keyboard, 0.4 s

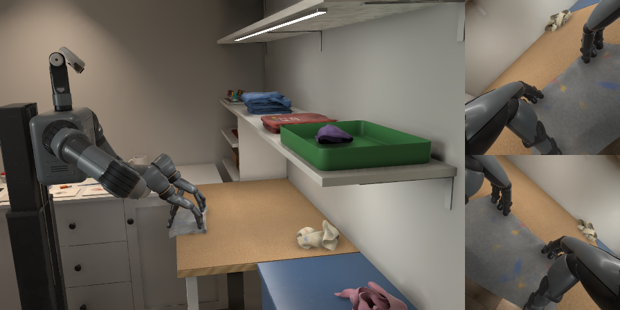R -211 614 1543, -4 100 -1, 99 4 15, 96, tips 17 -11 122, 29 104 124, 6 104 125, -18 105 121. L -212 615 1723, -3 100 1, -100 -3 0, 96, tips 17 12 122, 29 -104 124, 6 -105 124, -18 -105 121. Base. Camera 1463, -1 22 98, 100 4 0

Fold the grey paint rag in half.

R> d3 w1 middle 0 1 -1 L> d2 r1 w1 middle 0 1 1 ring 0 -1 -1
